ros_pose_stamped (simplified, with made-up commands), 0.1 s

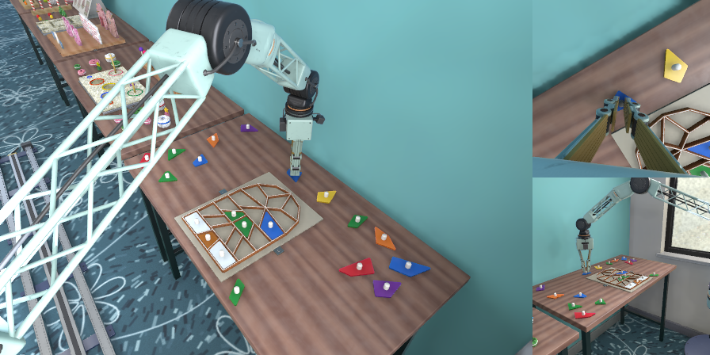R 957 367 37, 0 0 -100, -61 -80 0, 13. Base. Camera 277 -363 863, 45 60 -66, 80 -60 0
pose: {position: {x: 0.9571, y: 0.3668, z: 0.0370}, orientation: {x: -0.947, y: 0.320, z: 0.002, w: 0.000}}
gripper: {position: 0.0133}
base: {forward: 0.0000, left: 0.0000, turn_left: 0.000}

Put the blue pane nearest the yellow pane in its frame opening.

pose: {position: {x: 0.9559, y: 0.3676, z: 0.0560}, orientation: {x: -0.947, y: 0.320, z: 0.001, w: 0.001}}
gripper: {position: 0.0114}
